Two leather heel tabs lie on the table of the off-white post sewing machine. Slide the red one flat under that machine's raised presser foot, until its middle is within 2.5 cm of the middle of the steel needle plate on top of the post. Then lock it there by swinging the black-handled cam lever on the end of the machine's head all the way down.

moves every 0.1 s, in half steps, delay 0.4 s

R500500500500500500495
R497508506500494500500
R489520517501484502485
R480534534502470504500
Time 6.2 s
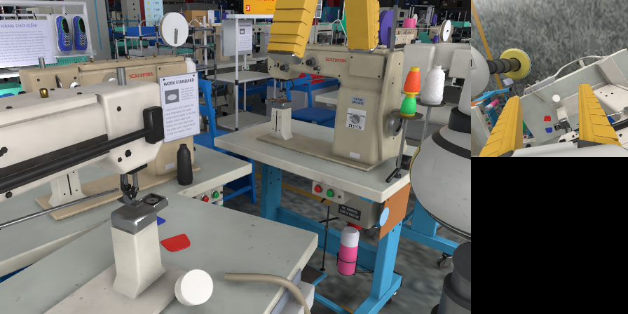C521 R527510346500600500430500429111e612411407

R471548547503458505474
R466556559503450505500
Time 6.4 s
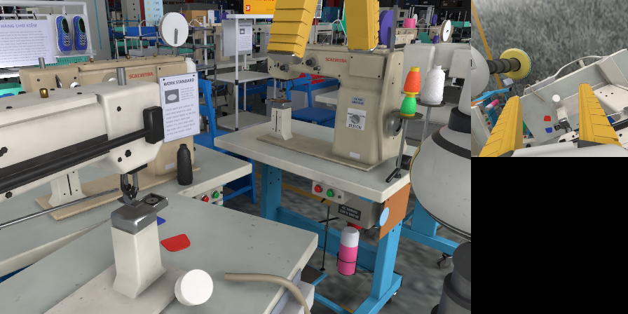C521 R527510346500600500430500428111e612411407

R464560565503446505462
R467562565504446507500
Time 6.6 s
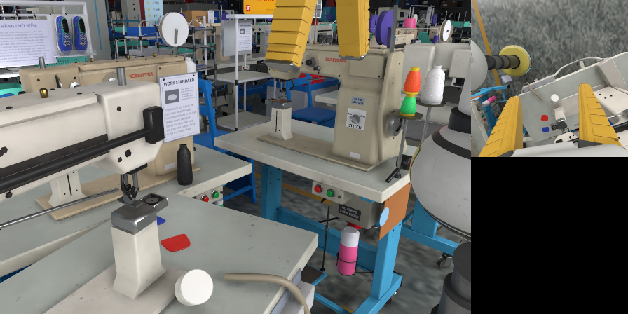C521 R525513348499600500436500423111e611411407

R468562567504446507474
R468560567502446508500
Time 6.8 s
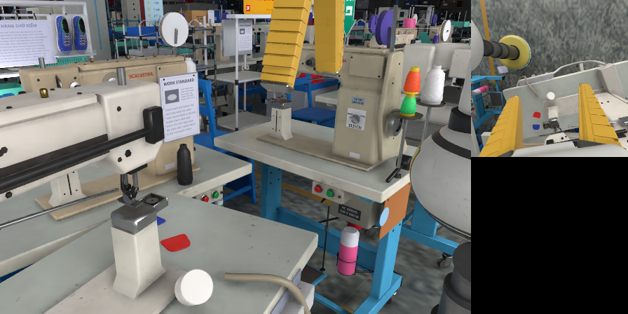C521 R522519354497600501451499413111e609411407

R469560569502444508488
R470562571502444508500
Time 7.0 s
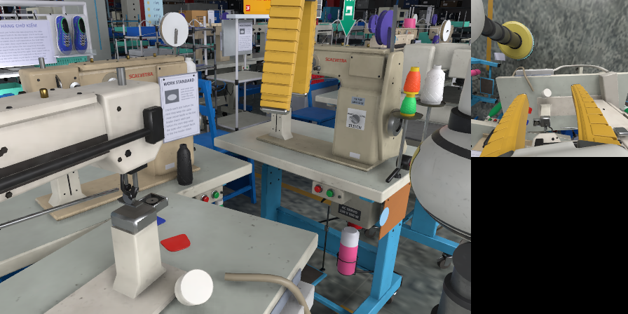C521 R518526362495600501471499404075e607412407

R472560570501444506488
R470560571499444507500
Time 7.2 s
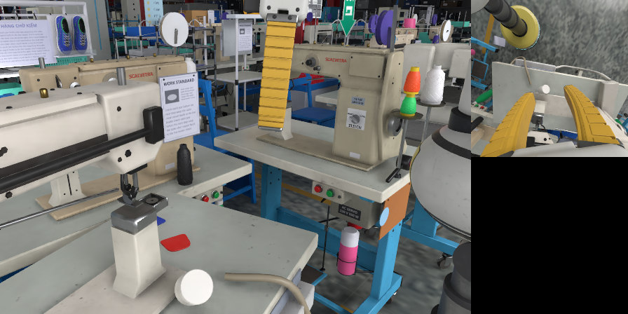C521 R515532369492600500491499400062e604413408

R469558569499444507487
R470560571498444505500
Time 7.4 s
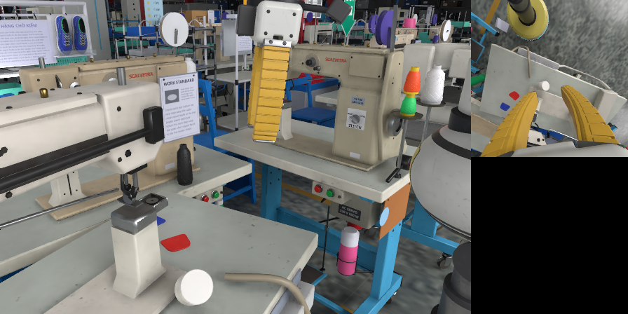C521 R511539377489599498512499401050e600414409

R470560571498444505489
R469560569497444506500
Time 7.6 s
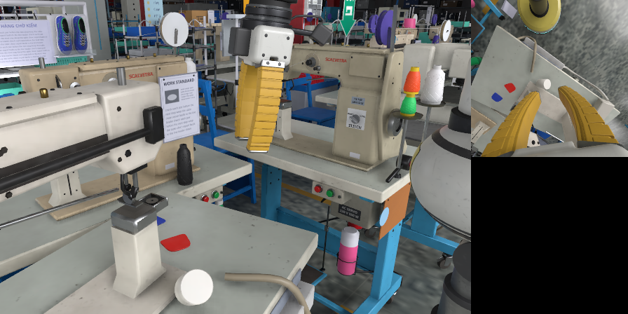C521 R508546385488599495533499406039e595415410

R469560569496444505497
R466560568496444505500
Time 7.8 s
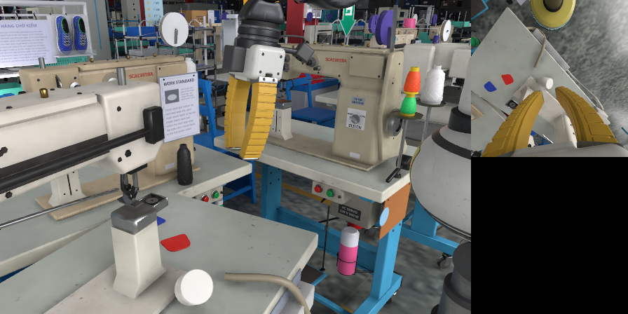C521 R505553392486599491553500415027e589418412

R465560566496444502500
R463560566496444502500
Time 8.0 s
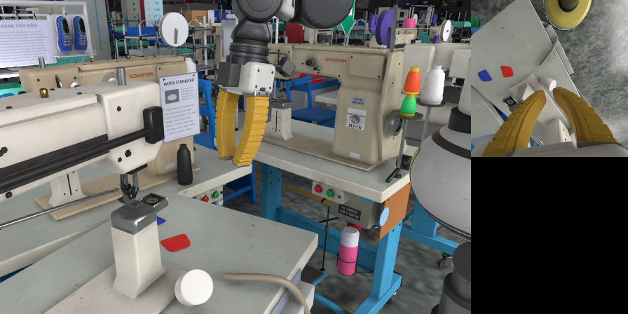C521 R502560400487598487570500428017e582421415

R462562564495444503500
R458564561494444501500
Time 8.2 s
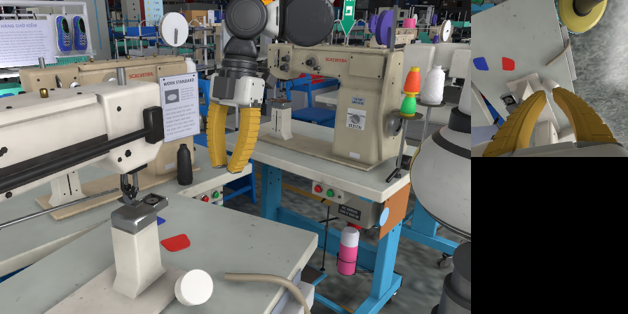C521 R498567408488598482583500445015e575426419

R453562557496444500500
R450562554496444500500
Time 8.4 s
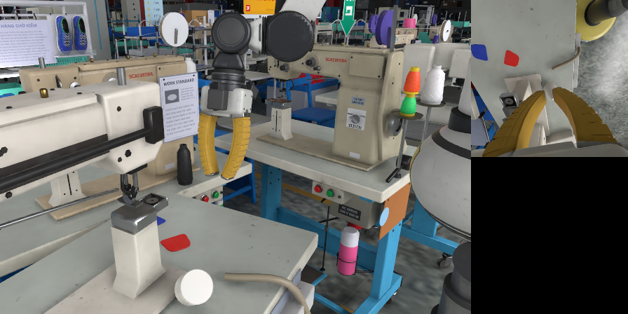C521 R495573415492597478593500464015e567432424

R445562550495444498500
R442558540495448498500
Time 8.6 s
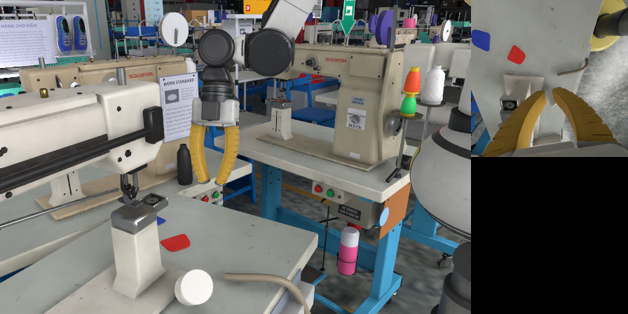C521 R490580422496596474599500484015e560440429

R444554530496452500500
R452542521496460500500
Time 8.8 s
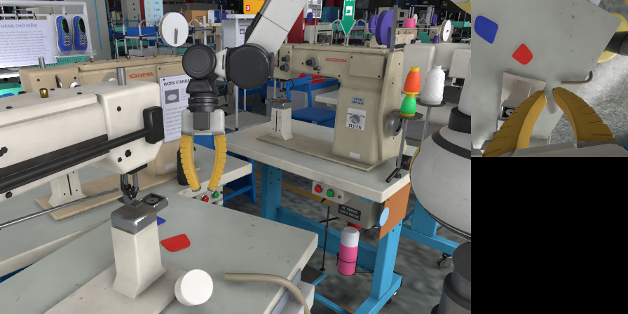C521 R485587428502596471600500506015e554449433

R464530513498472501500
R480516504501484502500
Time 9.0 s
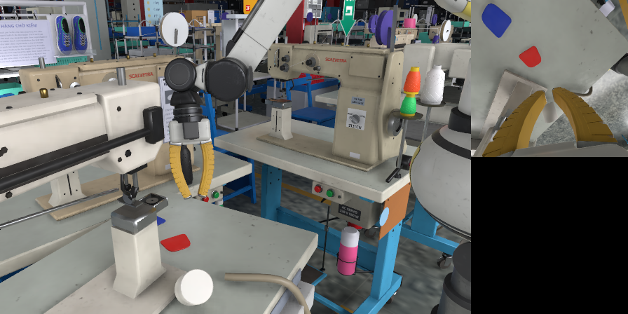C521 R479594434509595470596499527015e548459437

R491506500
hold
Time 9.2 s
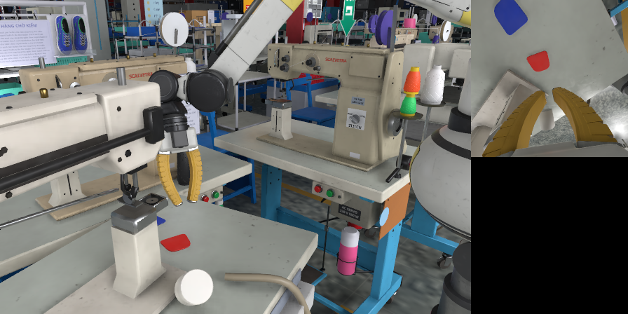C521 R473600437515594470590500544015e543470439

hold
hold
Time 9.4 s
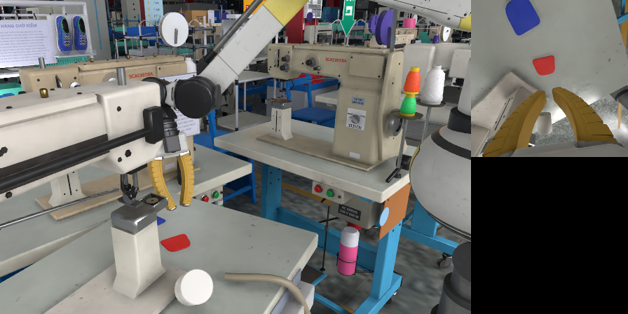C521 R469602438518594471586500552015e541478439

R500506500
R500518500e500518500
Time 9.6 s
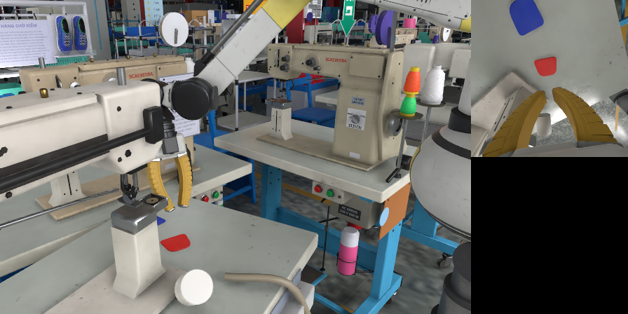C521 R469603438518594471585500553015e541480439

R500534500e501536502
R500548500e500548500
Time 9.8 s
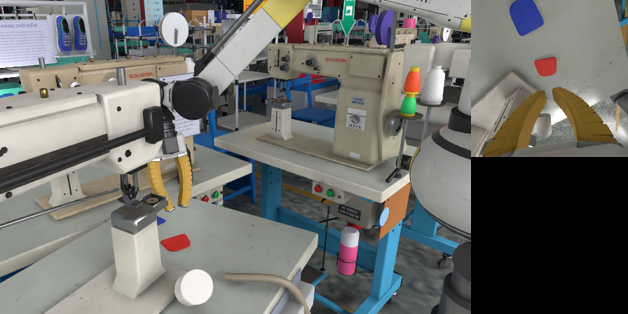C521 R469603438518594471585500553015e541480439

R500552500e498552501
R500552500e498552501
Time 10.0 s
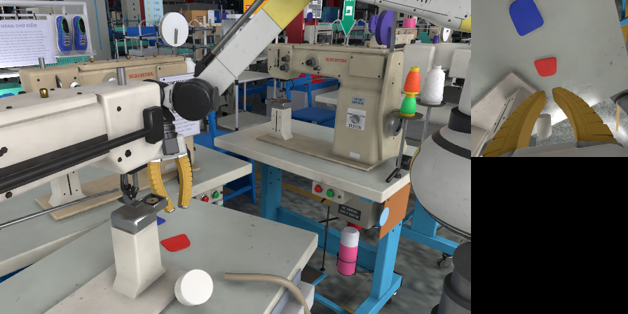C521 R469604438518594471585500553015e540480439

R500550500e498550501
R500538500e500540500
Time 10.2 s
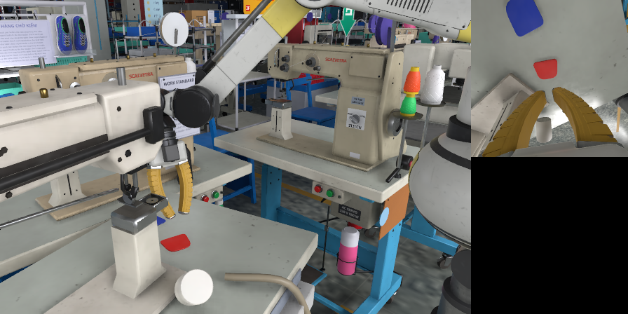C521 R469609438518594471585500553015e541484439

R500522500e503526501
Re500508500
